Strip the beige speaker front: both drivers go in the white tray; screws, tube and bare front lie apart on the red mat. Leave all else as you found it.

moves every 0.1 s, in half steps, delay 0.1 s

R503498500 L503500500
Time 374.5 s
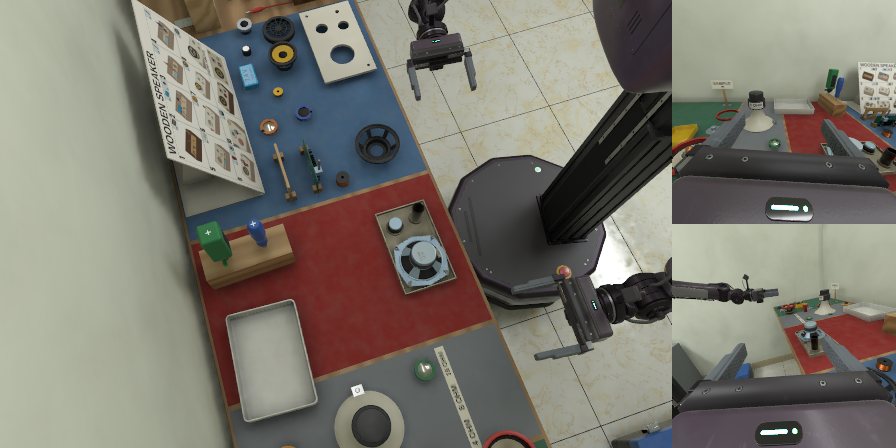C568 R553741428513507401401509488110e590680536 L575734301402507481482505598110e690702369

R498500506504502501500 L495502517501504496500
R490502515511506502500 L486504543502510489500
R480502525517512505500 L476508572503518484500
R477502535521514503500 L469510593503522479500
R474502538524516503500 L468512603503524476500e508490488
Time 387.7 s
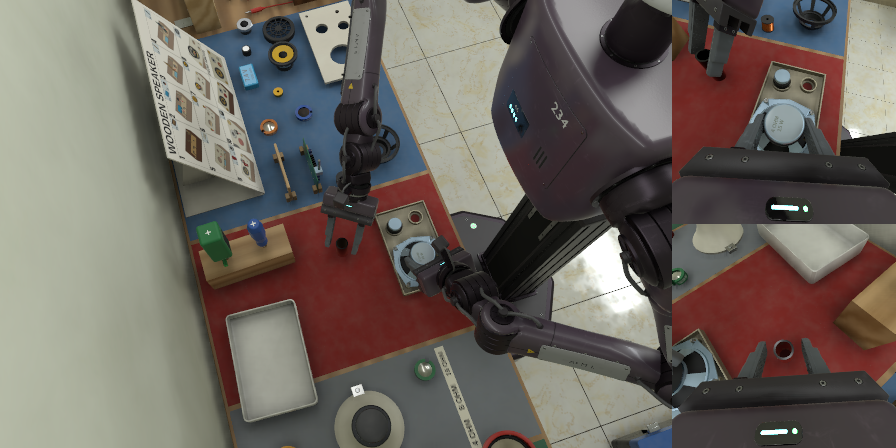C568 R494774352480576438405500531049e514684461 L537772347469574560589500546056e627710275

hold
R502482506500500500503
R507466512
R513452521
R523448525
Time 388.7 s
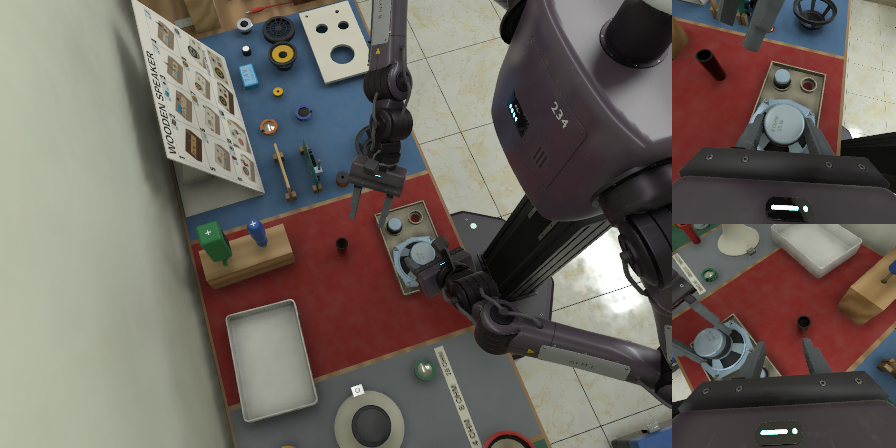C568 R508762362478575438406500533052e523675474 L537772347469574560589500546056e627710275

R574528527500504500500e520512507
R552532517500504500500e508518497
R528532504
R513526498
R505516496
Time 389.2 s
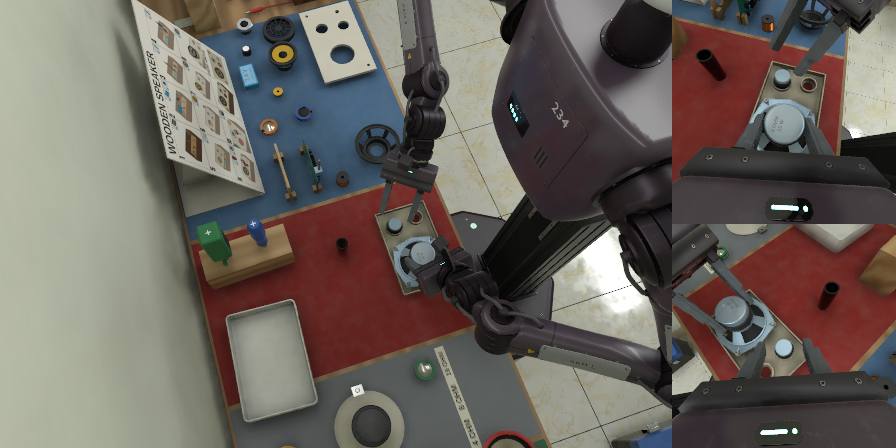C568 R525770368476575438407500536052e528679476 L537772347469574559589500546056e627710275

R502508496
hold
hold
hold
R498512497
R497524492
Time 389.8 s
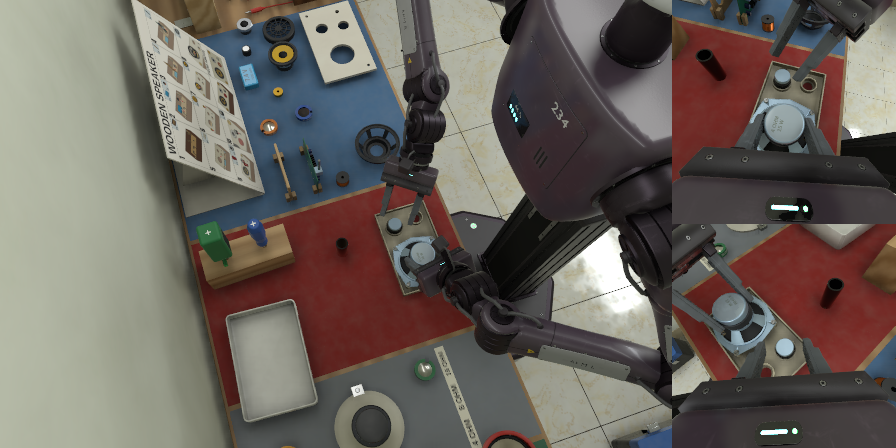C568 R525772367476575438407500536052e527681475 L537772347469574559589500546056e627710275

R499526491
R499522491
R500516493
R500512497
R502506499
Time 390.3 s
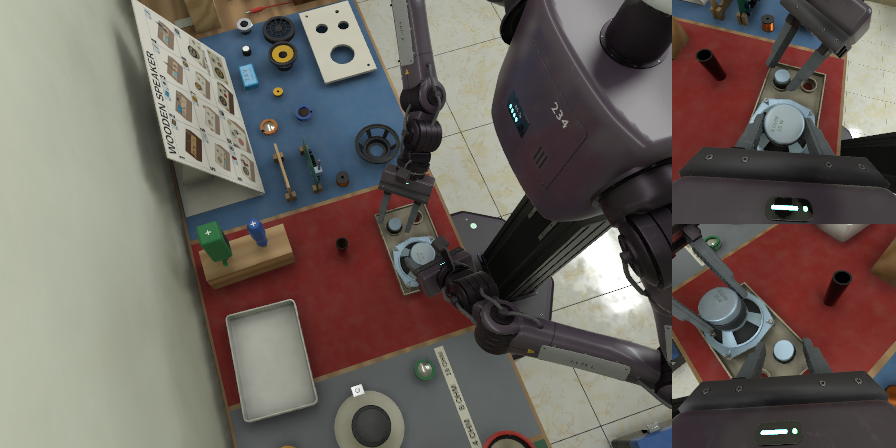C568 R524778365476575438407500536052e526685472 L537772347469574559589500546056e627710275

hold
hold
R501500502498500501463
hold
hold
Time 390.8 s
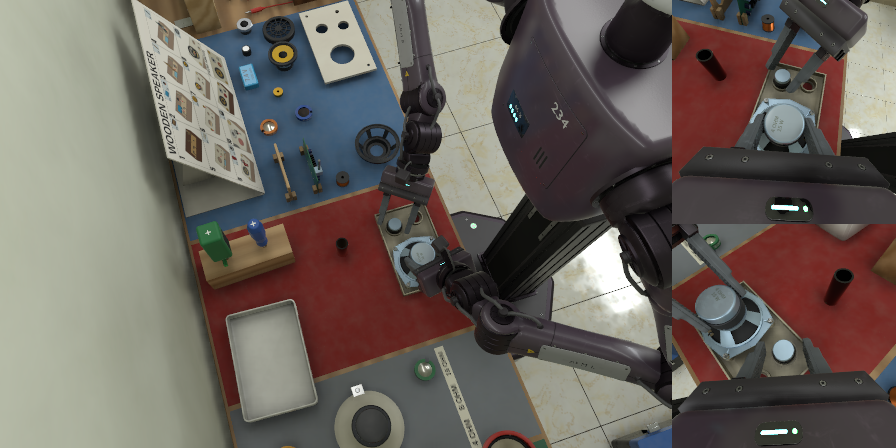C568 R524779365476575438407500536052e526686471 L537772347469574559589500546056e627710275

R502498499
hold
hold
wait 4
R500484500
R498468497500502500500
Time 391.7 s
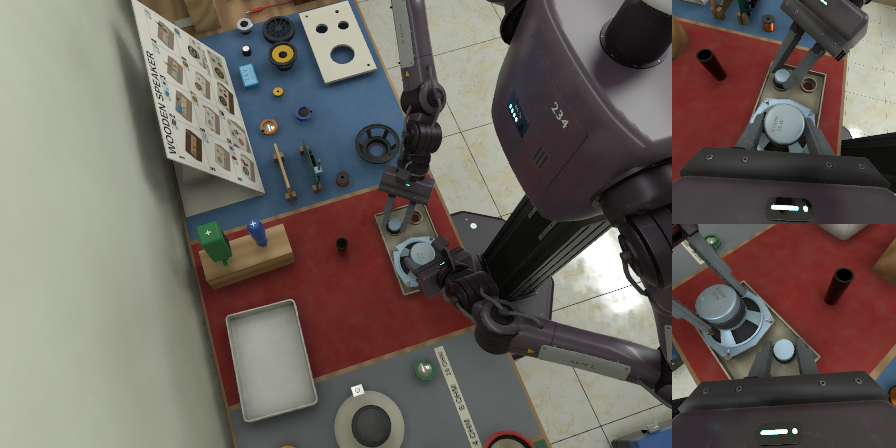C568 R524779365476575438407500536032e526686471 L537772347469574559589500546056e627710275

R485454486500504500500
R472448471500506500500
R450452452500512500500
R436464440500516500500 L503504500499500498528
R429472433501516502500 L503502500e496498495
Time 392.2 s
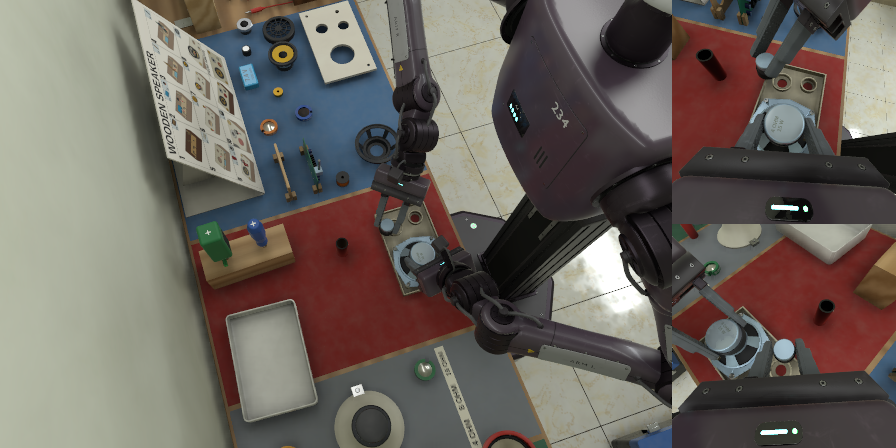C568 R517767359472574439409500542032e524684471 L537772347469574559589500546056e627710275

R428478431501516502500 L503498500e493494488
R426482433500518500500 Le495496489
R427486434500518500500
R429488433500516500500 L504498502500500500500
R428490431500516500500
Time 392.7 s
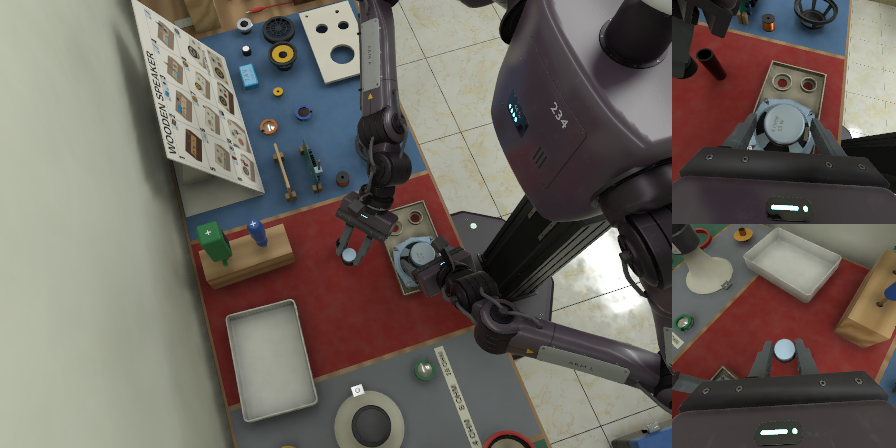C568 R496762340462575445417500556031e513690455 L537772347469575559589500546084e626709273

R426492433500518500500
R427494434500518500500
R427498434500518500500
R429500433500518500500
R431508436500516500500
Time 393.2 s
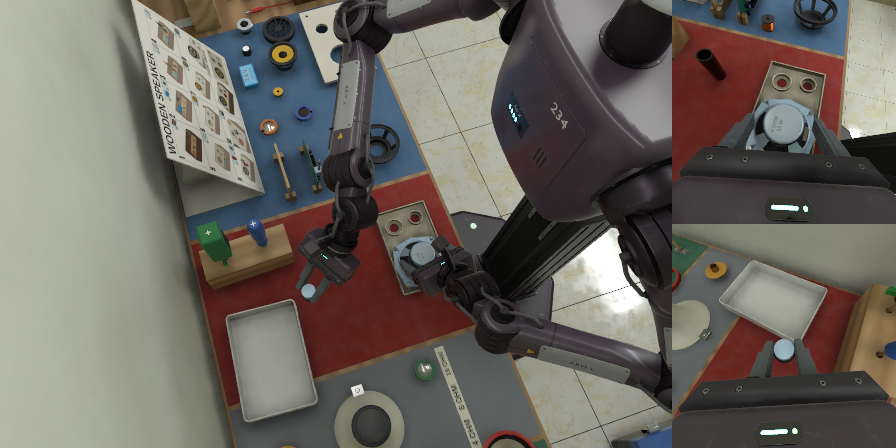C568 R474761321454575452428500569029e507696433 L537772347469574559589500546084e626709273

R435516441500514503500
R451522457500512503500
R471524474500508500500
R487520489
R496516498498500501500
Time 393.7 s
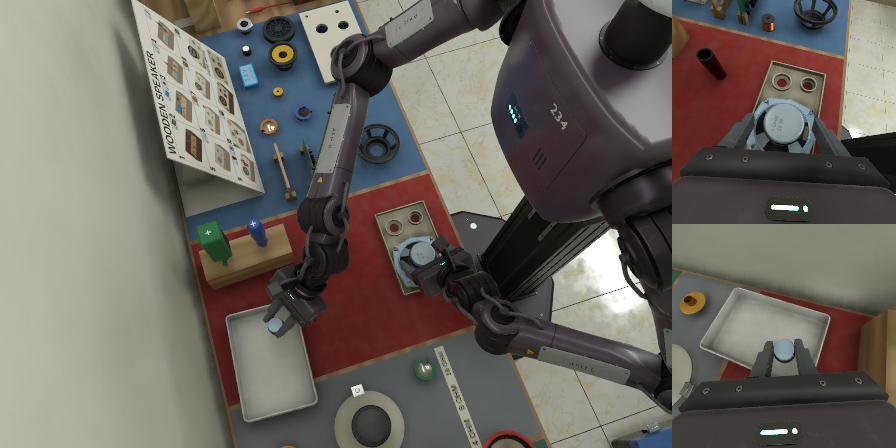C568 R459766307448575459437500578029e507698413 L537772347469574559589500546084e626709273

R500508503 L501500502
hold
hold
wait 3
L501498504
R502498503
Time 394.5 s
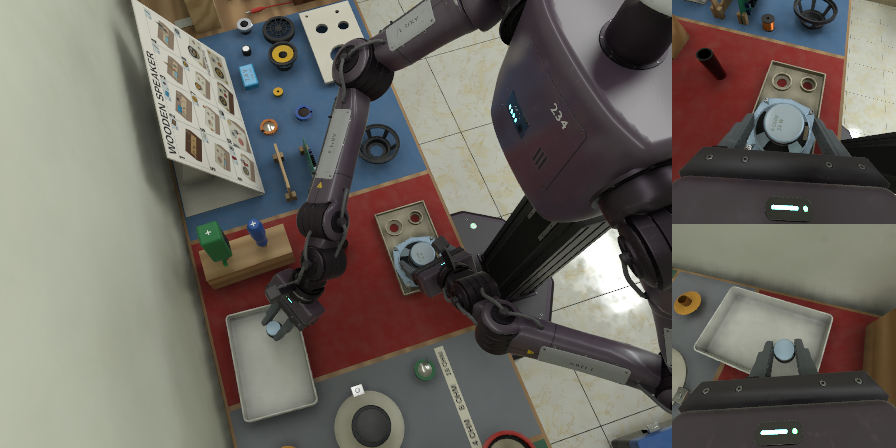C568 R458768306448575458437500578029e507698412 L537772347469574559589500546084e626709273

hold
L502500503
hold
R501500502
R501514502
R502530503
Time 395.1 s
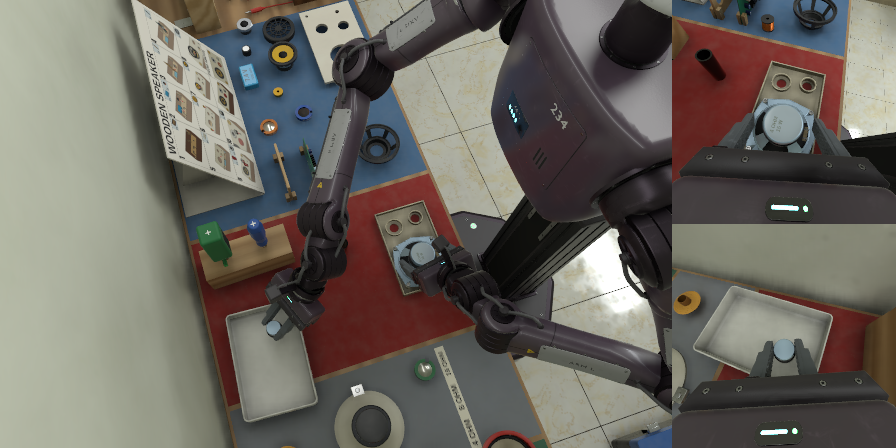C568 R458769306448575459437500578029e507698412 L537772347469574559589500546084e626709273

R502534503
R502528503
R502520503
R502516503
R501512502
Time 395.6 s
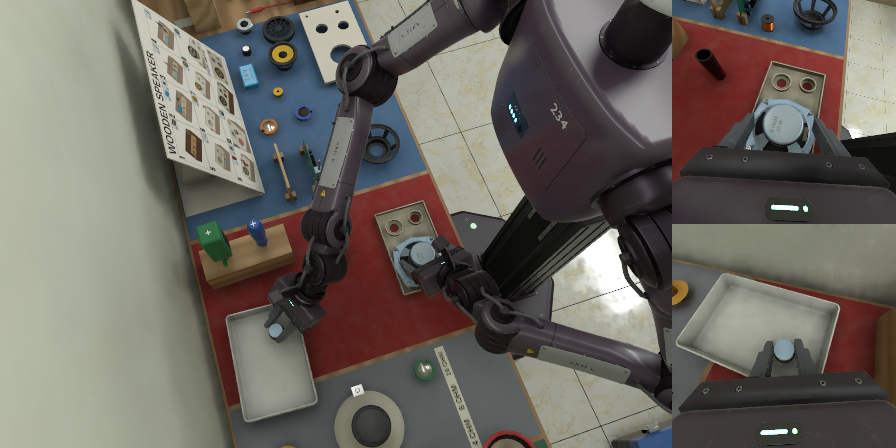C568 R458777306448575459437500578029e509700409 L537772347469574559589500546084e626709273

R500508503500502500523
hold
hold
hold
hold
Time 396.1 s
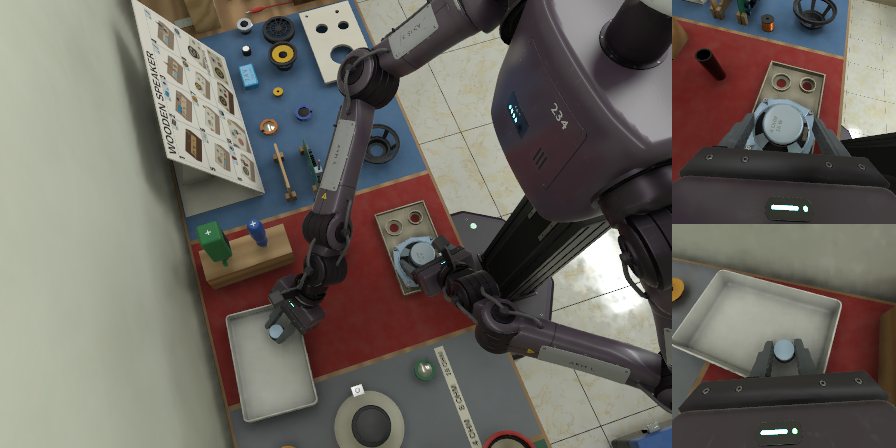C568 R458779306448575459438500578035e509700408 L537772347469574559589500546084e626709273

R501500502
hold
hold
hold
R508478507 L505480496
R512456513 L509460489
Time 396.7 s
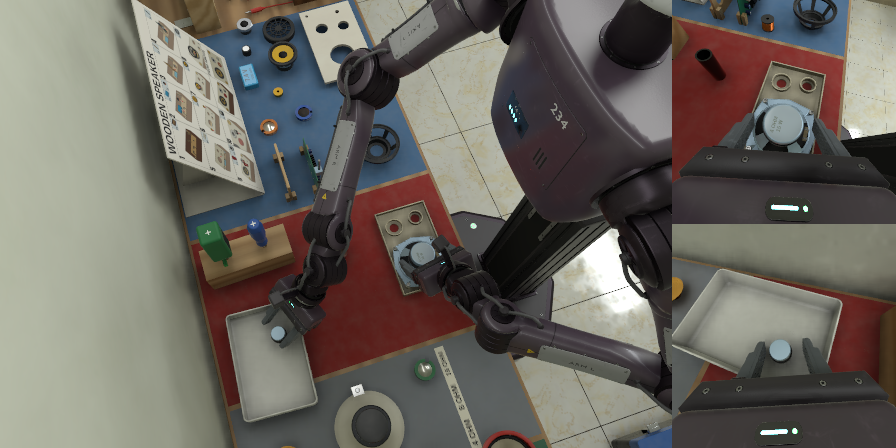C568 R458779307448575459438500578052e509700408 L537772347469574559589500546084e626709273

R511434519 L511442477
R510418525502502499500 L511430467500498500500e506472464
R501406529504504495500 L504430448500496500500e508462457
R492402533506506491500 L497440431503492500500e506452451
R483402535507508490500 L491450420503490500500e509446451
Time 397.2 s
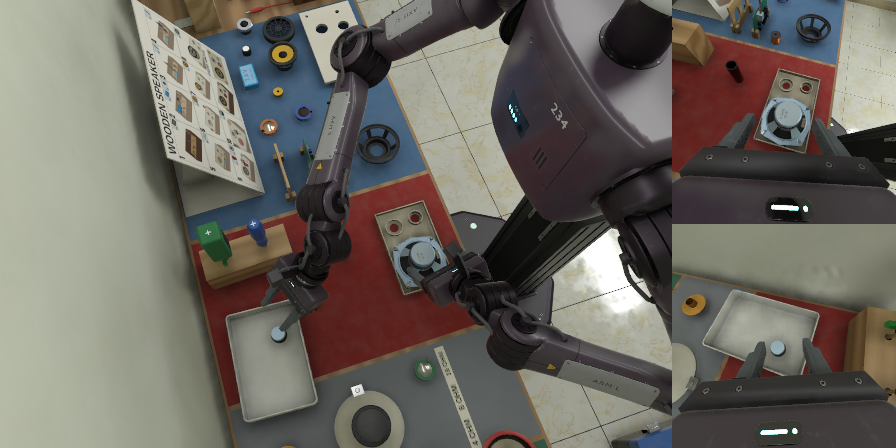C568 R460760312448576461439500579052e506698418 L539756338468574559588500548084e629701264

R480406537509510489500 L488460415501490502500e512446459
R475406540511512487500 L485464412501488502500e515448469
R475414543509512486510 L485468415503488500500e515456479
R479436535508510487500 L488478437501492502500
R486460525506506491500 L492486459501494502500
